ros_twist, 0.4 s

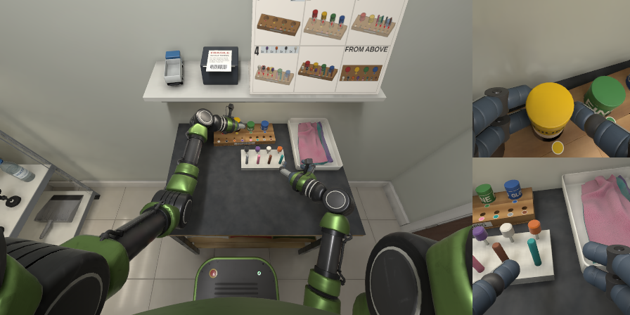R 489 -225 131, 85 -2 -52, -3 -100 -1, 54, tips 0 -36 146, 12 35 146, -12 35 146. L 753 -1 83, 70 -31 -65, -41 -91 -1, 30, tips 0 23 145, 12 -25 146, -12 -24 147. Base. Head 0 57. Camera 103 0 787, 54 0 -84, 0 -100 0

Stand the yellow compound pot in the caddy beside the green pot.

right_twist: {linear: {x: 0.000, y: 0.000, z: 0.000}, angular: {x: 0.00, y: 0.00, z: 0.00}}
right_gripper: {position: 0.054}
right_thumb: {thumb_x: 0.000, thumb_y: 0.000, thumb_z: 0.000}
right_index: {index_x: 0.000, index_y: 0.000, index_z: 0.000}
right_middle: {middle_x: 0.000, middle_y: 0.000, middle_z: 0.000}
left_twist: {linear: {x: 0.000, y: -0.002, z: -0.018}, angular: {x: 0.03, y: 0.00, z: 0.00}}
left_gripper: {position: 0.015}
left_thumb: {thumb_x: 0.000, thumb_y: 0.003, thumb_z: 0.001}
left_index: {index_x: 0.000, index_y: 0.002, index_z: 0.000}
left_middle: {middle_x: 0.000, middle_y: 0.000, middle_z: -0.003}
cmd_vel: {linear: {x: 0.000, y: 0.000}, angular: {z: 0.000}}
head: {pan: 0.00, tilt: 0.00}
